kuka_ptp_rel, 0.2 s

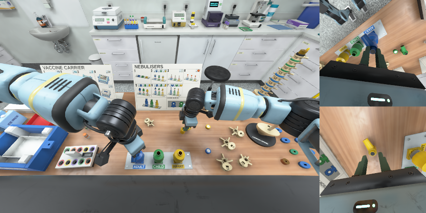R joints 97 35 -94 104 75 -80 -21, 460 -138 78, 0 1 -100, -100 -2 0, 33. L joints 122 30 -108 135 -93 75 -121, 308 100 172, 0 1 -100, 71 70 0, 17. Torso joints 444. Base. Head 0 50. Camera 169 0 592, 64 0 -77, 0 -100 0

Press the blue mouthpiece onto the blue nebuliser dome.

L: PTP_REL {A1 -1.62, A2 -0.42, A3 -1.25, A4 -0.45, A5 -2.43, A6 -0.59, A7 -0.04}
L: GRIP(8.0)
